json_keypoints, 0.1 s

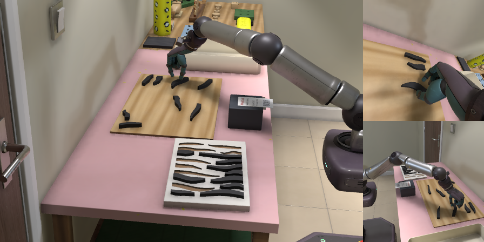R 685 -375 47, 0 0 -100, 84 -54 -1, 16, tips 15 25 124, 15 69 126, 7 43 74, -10 41 66, -21 39 59. Base. Camera 428 1575 774, 11 -90 -42, -99 -13 2
{"arm": {"points": [685.6, -375.4, 167.0, 669.9, -365.2, 47.1, 700.3, -384.9, 46.9], "thumb": [15.0, 24.8, 124.4], "index": [14.5, 68.6, 125.5], "middle": [6.7, 43.4, 73.8], "ring": [-9.8, 40.7, 65.9], "little": [-21.1, 39.4, 59.2]}, "base": [0.0, 0.0, 0.000]}

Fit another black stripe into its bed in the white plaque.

{"arm": {"points": [685.9, -377.2, 165.8, 670.7, -367.4, 45.8, 701.0, -387.1, 45.8], "thumb": [15.1, 24.7, 124.4], "index": [15.2, 67.9, 125.5], "middle": [6.6, 43.5, 73.9], "ring": [-10.0, 40.4, 66.4], "little": [-20.8, 39.4, 59.2]}}
